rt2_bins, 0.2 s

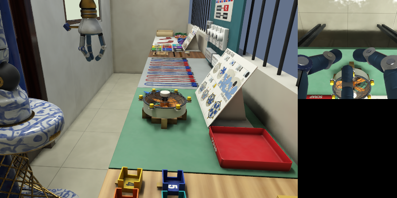R 320 203 1073, 0 0 -100, 21 98 0, 20, tips 0 -18 146, 16 9 146, -16 9 146. Base. Camera 851 -547 1256, -33 87 -38, 93 36 1

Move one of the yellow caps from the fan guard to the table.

0 128 128 128 128 128 128 219 128 128 128 128 128 128 128 128 128 158 131 128
